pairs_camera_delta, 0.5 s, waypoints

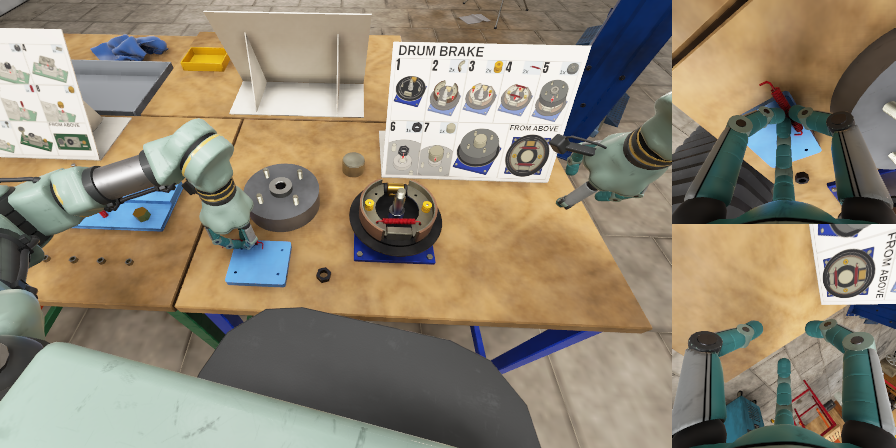R 434 -63 539, 18 23 96, 79 -62 0, 56, tips 0 -36 146, 31 18 147, -31 18 147. L -197 36 630, 0 59 81, 5 -81 59, 4, tips 0 15 146, 6 -4 146, -6 -4 146. Base. Head 13 54. Camera 564, 0 -59 -81

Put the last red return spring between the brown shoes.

R: position x=+0 y=+0 z=+0 grip=-1 thumb thumb_x=+0 thumb_y=+0 thumb_z=+0 index index_x=+0 index_y=+0 index_z=+0 middle middle_x=+0 middle_y=+0 middle_z=+0 | L: position x=-2 y=-3 z=+3 grip=-4 thumb thumb_x=+0 thumb_y=-4 thumb_z=-2 index index_x=-6 index_y=+3 index_z=-3 middle middle_x=+6 middle_y=+4 middle_z=-4 | base forward=+0 left=+0 turn_left=+0.0
